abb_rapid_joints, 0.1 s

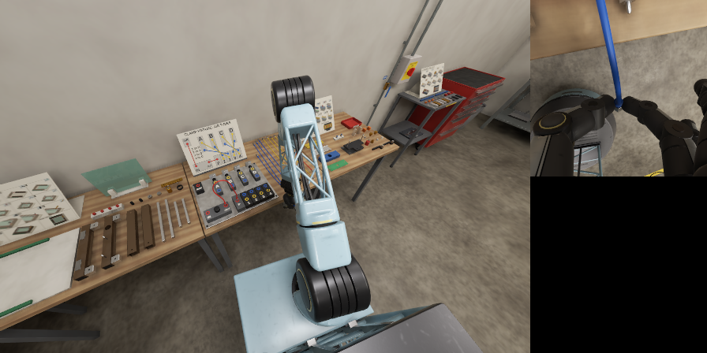R joints 5 54 -9 126 41 -7 41, 544 -176 861, 7 -22 -97, -5 -97 22, 6, tips 0 -16 175, 30 100 174, 0 13 177, -30 98 175. Torso joints 687. Base. Head -17 49. Camera 15 180 1836, 63 -20 -75, -30 -96 0
MoveAbsJ [5.5,53.8,-9.0,125.6,41.0,-7.1,41.0], vmax, fine, tool0;
g_MoveTo 6.2;
Set_thumb [0.0,-16.1,174.6];
Set_index [30.3,100.4,173.7];
Set_middle [0.0,13.4,177.2];
Set_ring [-30.3,97.6,175.1];
Set_torso [686.8];
Set_base [0.0,0.0,0.0];
Set_head [-17.2,48.7];

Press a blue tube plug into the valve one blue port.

MoveAbsJ [7.4,46.4,-10.6,127.4,35.9,1.7,35.9], vmax, fine, tool0;
g_MoveTo 0.0;
Set_thumb [0.0,5.6,163.8];
Set_index [30.3,95.7,175.6];
Set_middle [0.0,-20.5,158.2];
Set_ring [-30.3,95.0,176.0];
Set_head [-17.1,48.7];
